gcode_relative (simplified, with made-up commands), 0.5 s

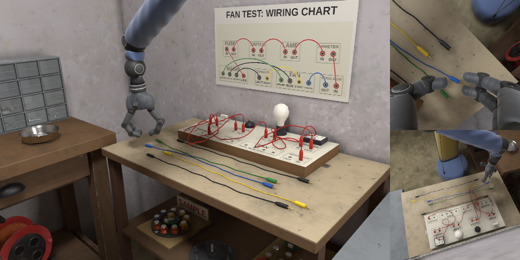R 773 14 62, 6 -1 -100, -52 85 -4, 28, tips 0 -26 159, 15 25 160, -15 25 160. Base. Camera -94 -909 496, 75 58 -32, 60 -80 -4

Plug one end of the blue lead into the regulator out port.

G91 G1 X7.1 Y7.4 Z1.8 A0.1 B0.1 C34.0 S28.6
